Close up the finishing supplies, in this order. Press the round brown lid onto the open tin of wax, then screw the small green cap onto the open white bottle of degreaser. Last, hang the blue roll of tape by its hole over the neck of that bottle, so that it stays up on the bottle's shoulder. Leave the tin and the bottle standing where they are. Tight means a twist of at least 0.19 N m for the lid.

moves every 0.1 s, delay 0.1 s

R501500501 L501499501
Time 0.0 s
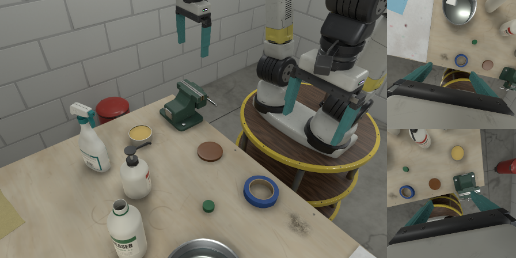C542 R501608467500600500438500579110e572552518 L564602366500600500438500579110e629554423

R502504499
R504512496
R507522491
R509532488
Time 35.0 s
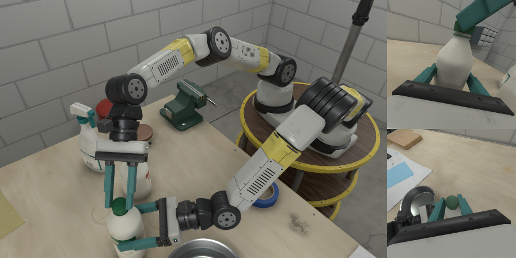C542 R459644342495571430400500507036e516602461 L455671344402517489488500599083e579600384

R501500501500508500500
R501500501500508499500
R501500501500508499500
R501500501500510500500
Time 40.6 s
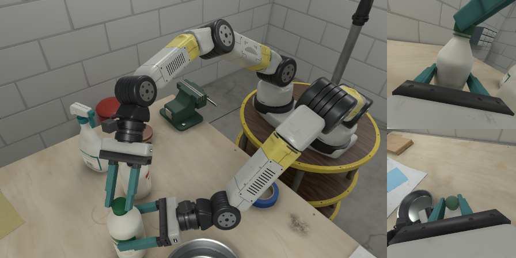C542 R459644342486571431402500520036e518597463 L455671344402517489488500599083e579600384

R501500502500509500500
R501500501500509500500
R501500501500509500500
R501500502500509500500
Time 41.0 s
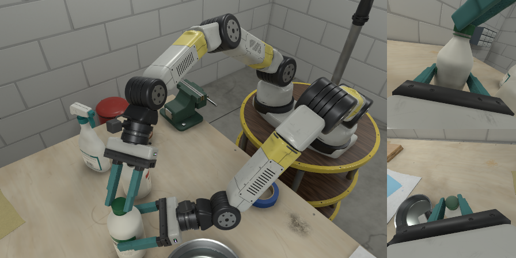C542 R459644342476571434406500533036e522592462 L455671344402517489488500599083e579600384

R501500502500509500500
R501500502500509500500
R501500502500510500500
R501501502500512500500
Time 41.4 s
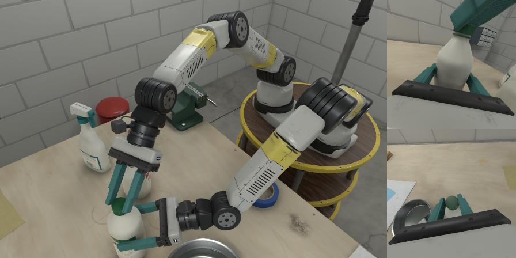C542 R459644342467571437411500546036e528588460 L455671344402517489488500599083e579600384

R500501502500519500500
R500501502500523500500
R502499501500491500500 L501499501500500500500
hold
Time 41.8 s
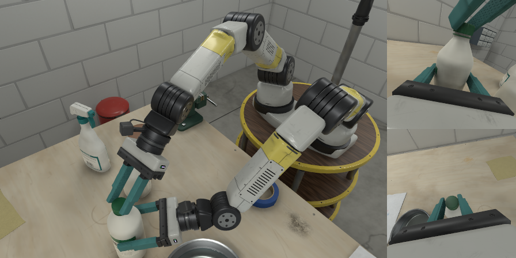C542 R459644342454571446423499564036e538585453 L455671343402517489489500599083e579600384

hold
R503499500 L502499500
hold
R501499501500503500500
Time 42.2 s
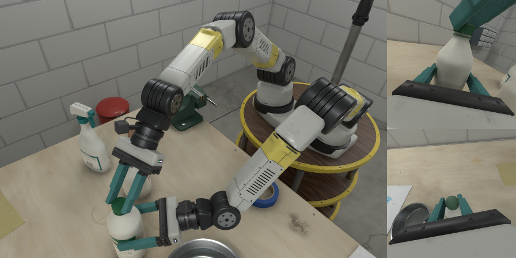C542 R458644342462571440415500553036e532586458 L455671344402516488488500599083e579600385

R501500502500508500500
R501500502500512500500
R500500502500514500500
R500500502500515500500
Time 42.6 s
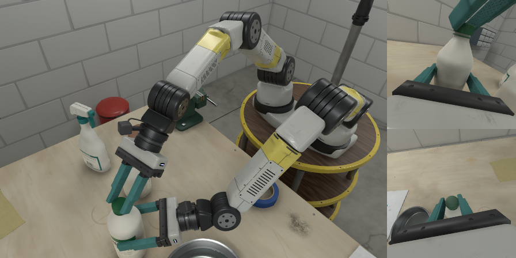C542 R458644343455571446423500563036e536585455 L455671344402516490489500599083e579601384

R500500502500515500500
R501500502500514500500
R500500502499515500500
R500500503499515500500
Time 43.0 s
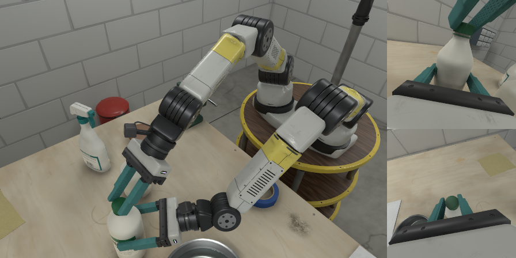C542 R458644343445571456437500578036e543586448 L455671344402516490490500599083e579601384

R501499503500515500500
R501499502500514500500
R501499502500499500500 L501499501500500500500
hold
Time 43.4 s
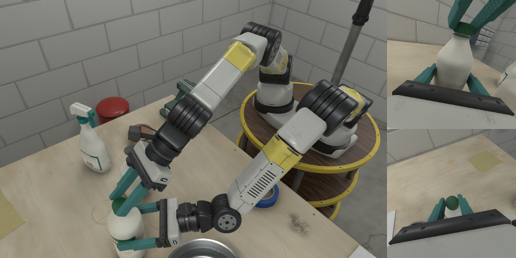C542 R458644343439571465449499586037e548590441 L455671344402516492492499600082e579601383

hold
L500499502
hold
R500499502 L500499502
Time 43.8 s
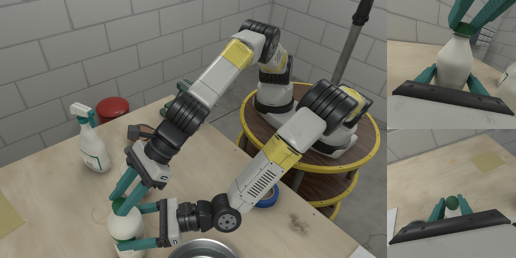C542 R458644343441571462446500584036e547588443 L455671344402517491491500600082e579601384

R500499502500503500500
R500499502500508500500
R501499502500510501500
R501499502500509501500
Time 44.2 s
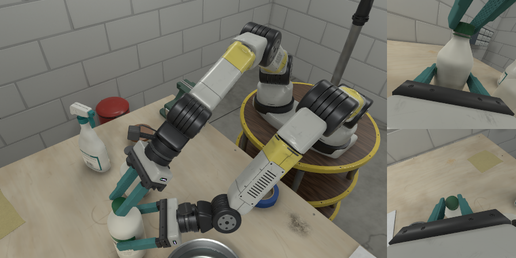C542 R458644343438571466451499587037e548590441 L455671344402517493493500600082e579601383

R500499502500507500500
hold
R500499502499504500500
hold
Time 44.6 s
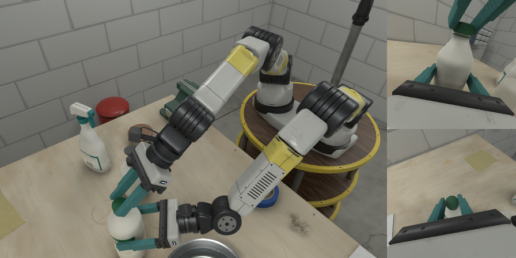C542 R458644343437571469455499589037e549592439 L455671344402517494494500600082e580601383

hold
R500499502500501500519 L500499501500497500528
R500498502500500500500
hold
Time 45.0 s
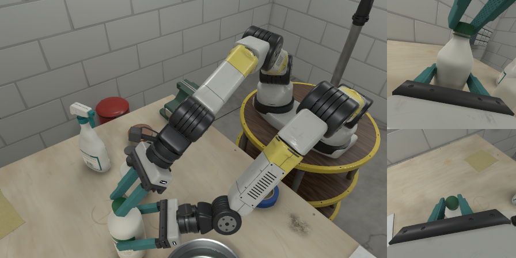C542 R458644343437571469455499589037e549592439 L455671344402517494493500600082e580601383

R501498502500501500500
R501499502
hold
hold
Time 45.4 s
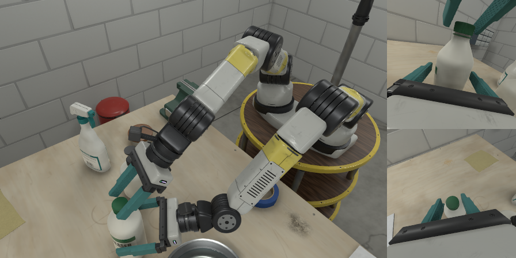C542 R458644343437571469455499589056e549592439 L455671344402517492492500600110e579601383

hold
hold
hold
R500499502
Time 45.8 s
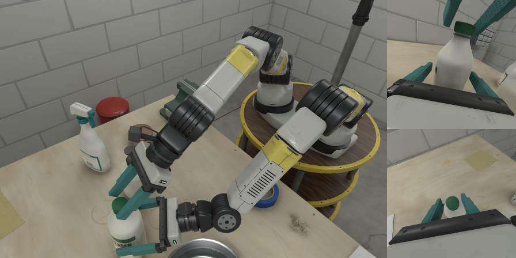C542 R458644343437571469455499589056e549592439 L455671344402517492491500600110e579601384

hold
R500499502
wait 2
R507495505 L509498502
R514490510 L520496503
R519484519 L532493504
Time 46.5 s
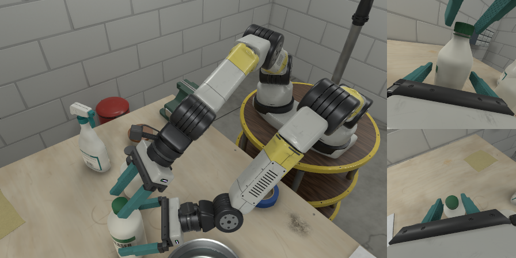C542 R459643344437571469455499589056e550591440 L458671344402517492491500600110e580600384

R519482528 L540492506500500500497
R509481537 L545493508499501499500
R499483544500500500500 L547495510499502497485
R493485547 L547498516500503493500
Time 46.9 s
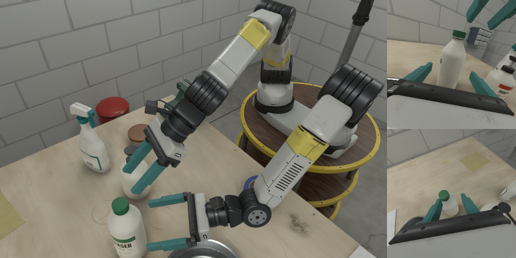C542 R465635357437571469455499589056e557577450 L476668346402518492492500600110e589591384

R492485547 L547501520499505490485
R492485547 L546503522499506489500
R493485546 L545505523499505489490e526478512
R493486543 L546506523499506487500
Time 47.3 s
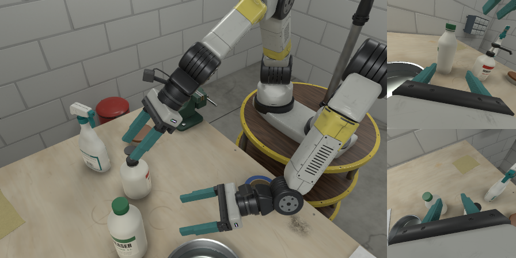C542 R461629377437571468455499589056e559566466 L496669354405531498498502600078e601579389

R493487539 L547507523499507485492
R495490529 L547508522499507485500
R497493520 L547508522500507486491
R499497510 L548508522500506487500
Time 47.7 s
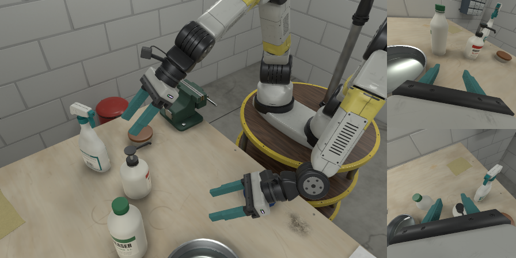C542 R459624392437571468455499589056e560560478 L517672364414550505508504600060e612569397

R500499504 L548508523499506487492
L548508522499506487500
L547508522499506487493
L545507520499506487500
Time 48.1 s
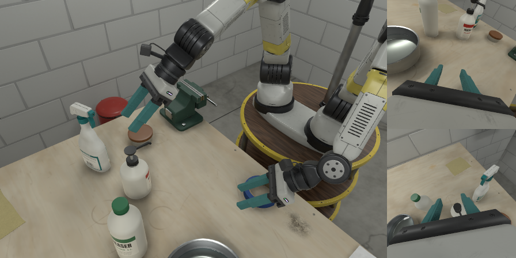C542 R459624394437571469455499589056e560560480 L538676373425565511517503599045e622562406

L541506518499506488497
L531505514500504491500
L520503509500503494500
L510502505
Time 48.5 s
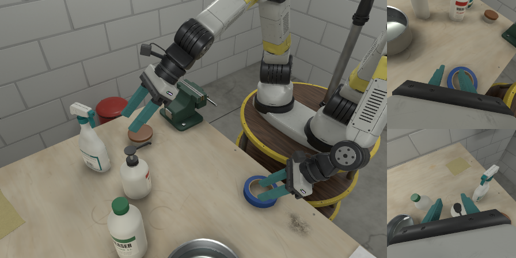C542 R459624394437571469455499589056e560560480 L553678380436575515523501597042e628558413

L504500502
hold
hold
L498509502500500499500
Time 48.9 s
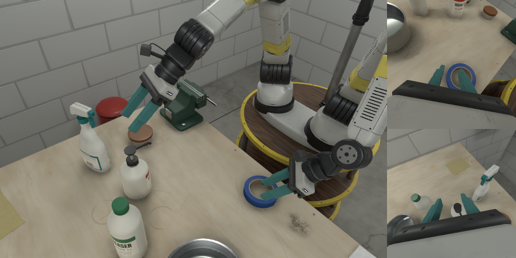C542 R459624393437571469455499589056e559560480 L555679380437576516525500597042e629557414

L495519502
L495522502
L497521502
L499519501
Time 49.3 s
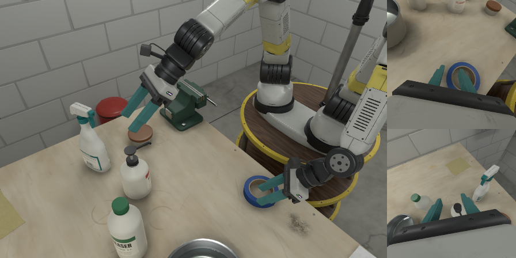C542 R459624393437571469455499589056e560560480 L553687381438577516525500597042e625560409

L500516501500500500460
L501509501500500500460
L501503501500500500460
hold
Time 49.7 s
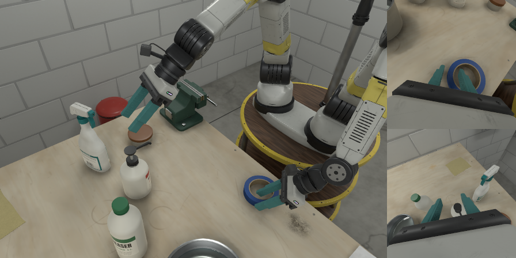C542 R459624393437571469455499589056e560560480 L553692381438577516525500597042e622563404

hold
L500499501499500500471
hold
L500499502500500500500
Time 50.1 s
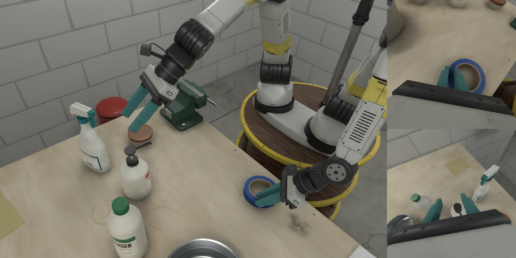C542 R459624393437571469455499589056e560560480 L553693381438577516525500597018e622563403

hold
hold
hold
L501489500500498500500
L499478499500496500500
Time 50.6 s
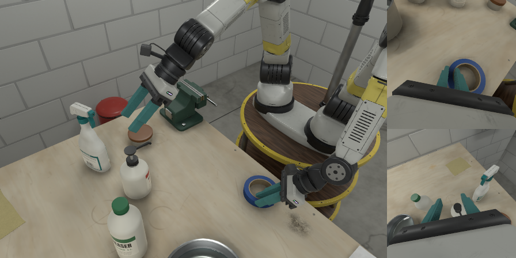C542 R459624393437571469455499589056e560560480 L553692381438577516524500597018e622563404

L493467496500493500500
L484460492500491500500
L473461486500491500500
L465467481500490500500
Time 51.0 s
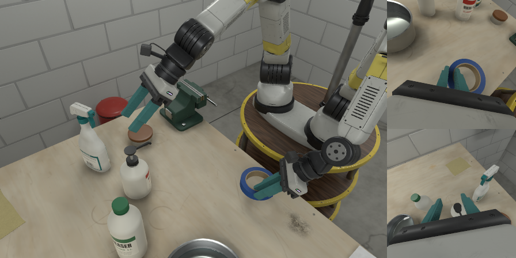C542 R459624394437571469455499589056e560560480 L548677378437577508513500599018e627558414

L461470479500490501500
L460470479500490501500
L461469479500490500500
L461469479500490500500
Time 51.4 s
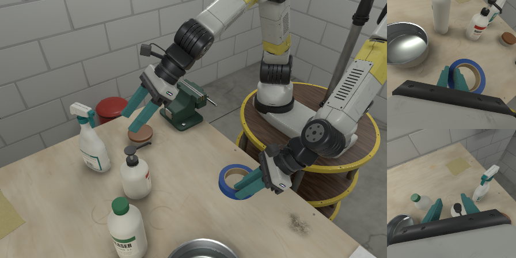C542 R459624393437571469455499589056e560560480 L530664368436577499499500600018e624557417

L461470478500490501500
L461471478500489501500
L461470478500489501500
L461470479500490501500e468507503
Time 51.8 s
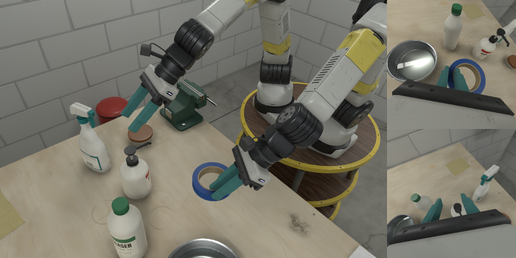C542 R459624393437571469455499589056e560560480 L513651358437577490483500599018e616558417

L461470479500490500500
L460470480499490500500
L460472479499490501500
L460475478500490501500
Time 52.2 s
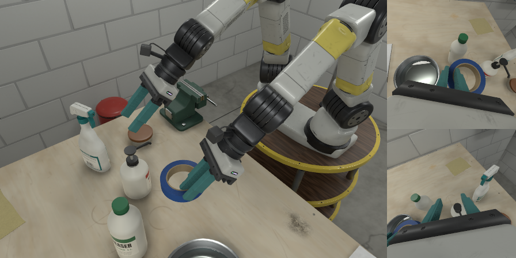C542 R459624394437571469455499589056e560559480 L495639349440577480469500595018e602562419

L458481476500492501500
L455489476499496501500
L456497477499498501500
L460501480
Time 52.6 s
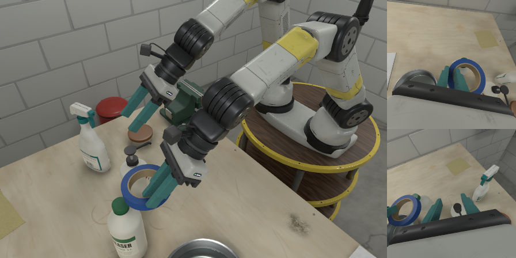C542 R458624394437571469455499589056e560559480 L475632338442578475460500592017e583572416

L470502485
L481501490
L491499496
L498499499
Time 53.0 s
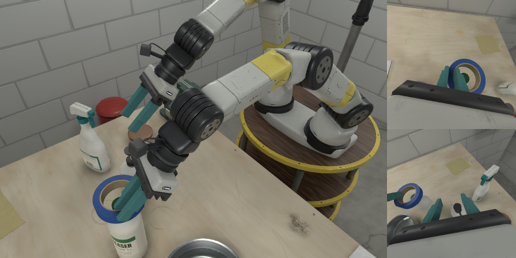C542 R458624394437571469455499589056e560559480 L463634332442577474459500591017e570587408

hold
hold
L501507502
L501516502
L501524502
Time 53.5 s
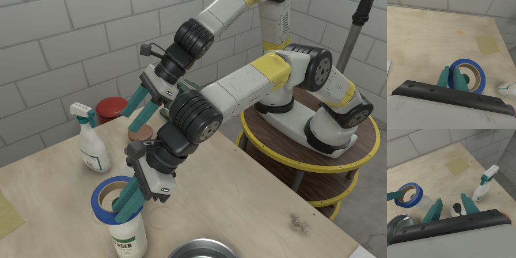C542 R459624394437571469455499589056e560559480 L463635332442577474459500591017e570588407

L501528502
L501526502
L501520502
L501514502
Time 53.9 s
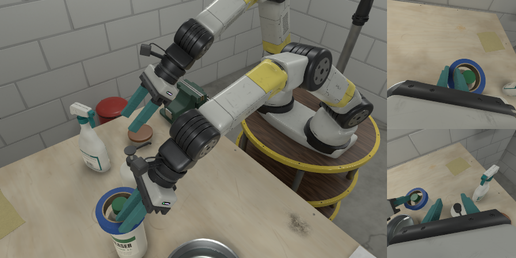C542 R458624394437571469455499589056e560559480 L462647332441577474459500591017e570588408

L501510502
L501505502
L501501501
hold
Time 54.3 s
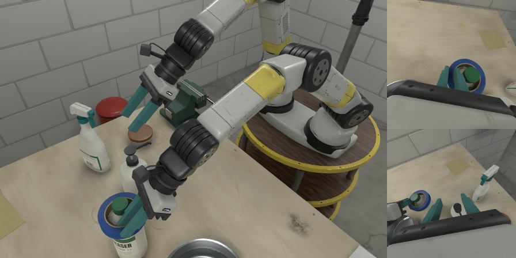C542 R459624394437571469455499589056e560559480 L462652333441577474460500591017e569588408

hold
L501499500
L501499500500500500510
L502499500500500500507
hold
L501499500499500500500
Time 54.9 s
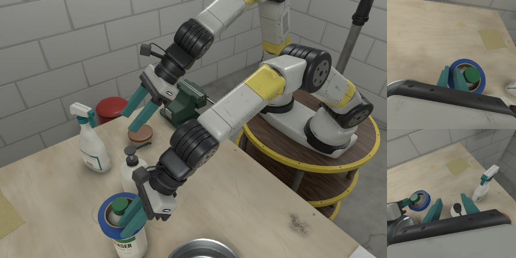C542 R458624394437571469455499589056e560559480 L462652333442577475460499591017e569589407

hold
hold
L501498502
R501499501 L501492501
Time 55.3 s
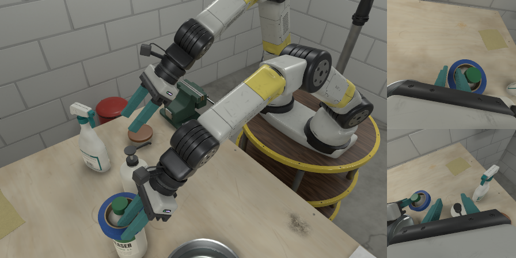C542 R459624393437571469455499589056e560559480 L462652332442577474460500591024e569589407

L502484501500500500503e497502502
L509481504
L517481507500500500510
L528481510
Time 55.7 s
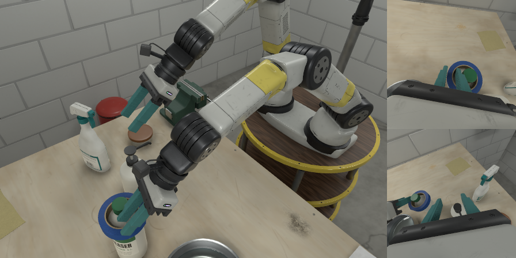C542 R458624394437571469455499589056e560559480 L464647333442577474460500592027e570587409

L534481514500500500507
L538480516
L539480516500500500506
L536482515
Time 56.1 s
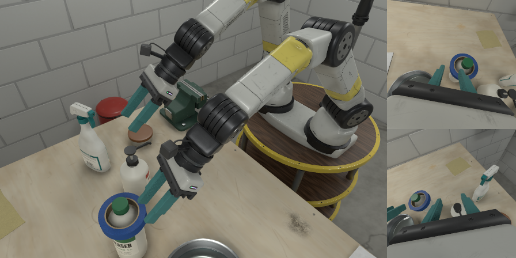C542 R459624394437571469455499589056e560559480 L477638338441577474460500591041e583573415

L532484513501500499503
L523488510
L516492507
L508496504
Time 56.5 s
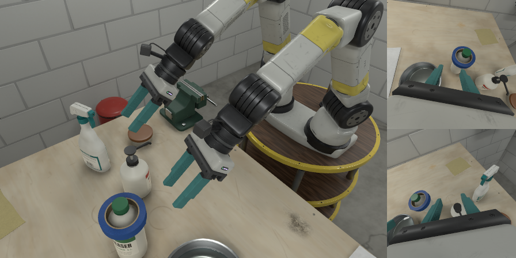C542 R459624394437571469455499589056e560560480 L491631343441577474460500592050e596564420

hold
L501499501
hold
hold
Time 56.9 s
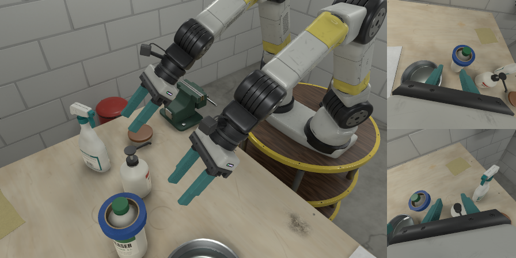C542 R459624393437571469455499589056e560560480 L493631344442577474460500591050e597563420

hold
hold
hold
hold
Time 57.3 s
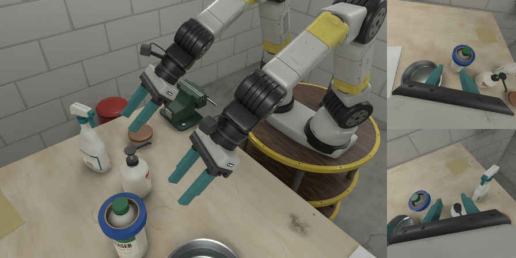C542 R459624393437571469455499589056e560559480 L493630344442577475460500591050e597563420

hold
hold
hold
hold
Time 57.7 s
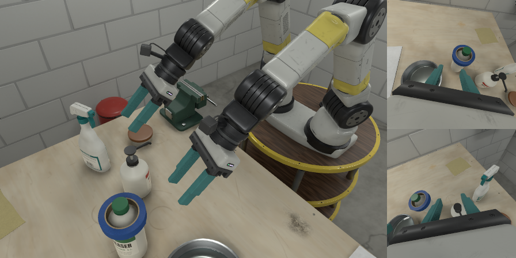C542 R459624393437571469455499589056e560559480 L493631344442577475460500591050e597563420

done
